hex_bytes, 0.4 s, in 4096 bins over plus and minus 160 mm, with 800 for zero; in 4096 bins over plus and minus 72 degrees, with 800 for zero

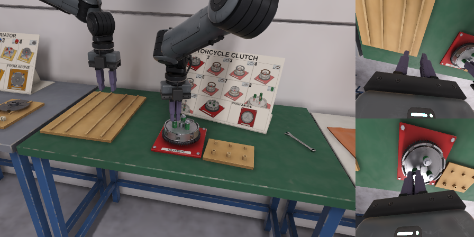R 2 387 759, 0 100 0, 99 0 17, 9. L -237 311 825, 0 100 0, 99 0 -12, 32. Base. Camera 488, 1 46 89, 100 -3 0

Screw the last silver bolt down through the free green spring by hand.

7EF8028018018049B6C77800800800800800800A96800800800
